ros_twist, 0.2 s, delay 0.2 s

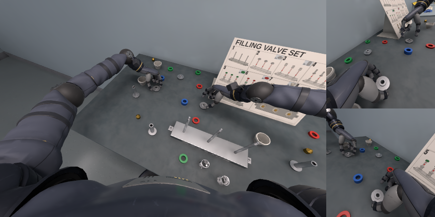R 484 -195 46, -8 44 -89, 99 17 0, 36, tips 15 11 124, 15 82 125, 6 43 74, -10 40 66, -22 39 60. L 595 74 16, -40 -23 -89, -50 87 0, 25, tips 15 -19 125, 15 -74 126, 6 -44 74, -10 -40 66, -22 -39 60. Base. Camera 121 4 503, 55 3 -83, 6 -100 0

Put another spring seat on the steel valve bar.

right_twist: {linear: {x: 0.000, y: 0.000, z: 0.000}, angular: {x: 0.00, y: 0.00, z: 0.00}}
right_gripper: {position: 0.036}
right_thumb: {thumb_x: 0.000, thumb_y: 0.000, thumb_z: 0.000}
right_index: {index_x: 0.000, index_y: 0.000, index_z: 0.000}
right_middle: {middle_x: 0.000, middle_y: 0.000, middle_z: 0.000}
right_ring: {ring_x: 0.000, ring_y: 0.000, ring_z: 0.000}
right_little: {little_x: 0.000, little_y: 0.000, little_z: 0.000}
left_twist: {linear: {x: 0.001, y: 0.000, z: 0.009}, angular: {x: 0.00, y: 0.00, z: 0.00}}
left_gripper: {position: 0.009}
left_thumb: {thumb_x: 0.005, thumb_y: -0.033, thumb_z: -0.006}
left_index: {index_x: 0.001, index_y: 0.030, index_z: -0.006}
left_middle: {middle_x: 0.000, middle_y: 0.000, middle_z: -0.005}
left_ring: {ring_x: 0.000, ring_y: 0.000, ring_z: -0.005}
left_little: {little_x: 0.001, little_y: 0.000, little_z: -0.007}
cmd_vel: {linear: {x: 0.000, y: 0.000}, angular: {z: 0.00}}
